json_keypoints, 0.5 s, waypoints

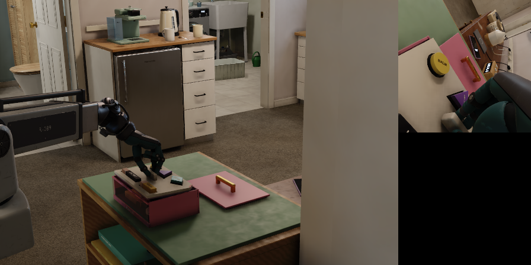R 631 158 925, -8 -36 -93, 98 -18 -2, 8, tips 16 37 122, 24 59 122, 6 59 122, -8 28 65, -17 31 56. Base. Camera -325 -1131 1554, 64 71 -30, 74 -67 -3
{"arm": {"points": [641.0, 201.8, 1036.6, 617.4, 160.6, 925.5, 644.6, 155.5, 925.0], "thumb": [15.7, 36.6, 121.5], "index": [24.0, 59.2, 122.1], "middle": [6.5, 59.3, 122.4], "ring": [-8.3, 28.3, 64.8], "little": [-16.6, 31.4, 56.0]}, "base": [0.0, 0.0, 0.000]}

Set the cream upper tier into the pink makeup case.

{"arm": {"points": [637.1, 201.8, 1031.2, 621.3, 159.4, 919.6, 641.0, 155.7, 920.0], "thumb": [17.2, 47.8, 117.4], "index": [22.8, 52.7, 120.3], "middle": [5.6, 53.5, 119.9], "ring": [-8.4, 28.3, 63.2], "little": [-16.2, 31.4, 56.7]}, "base": [-0.2, -0.1, 0.000]}
